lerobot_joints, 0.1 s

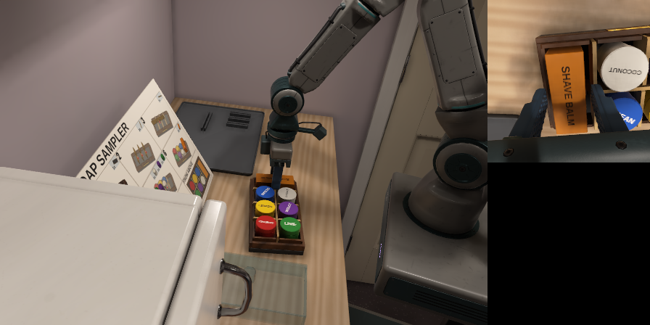R joints 13 23 20 128 -15 31 -1, 446 26 912, 0 0 -100, -33 95 0, 46. Torso joints 531. Camera 286 813 1521, 24 -78 -58, -94 -34 7
{"j1.pos": 13.0, "j2.pos": 23.4, "j3.pos": 19.5, "j4.pos": 127.6, "j5.pos": -15.2, "j6.pos": 31.3, "j7.pos": -0.9, "grip.pos": 42, "t1.pos": 530.9}

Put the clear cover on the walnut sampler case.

{"j1.pos": 12.3, "j2.pos": 20.5, "j3.pos": 21.1, "j4.pos": 126.8, "j5.pos": -13.3, "j6.pos": 34.7, "j7.pos": -0.6, "grip.pos": 42, "t1.pos": 530.9}
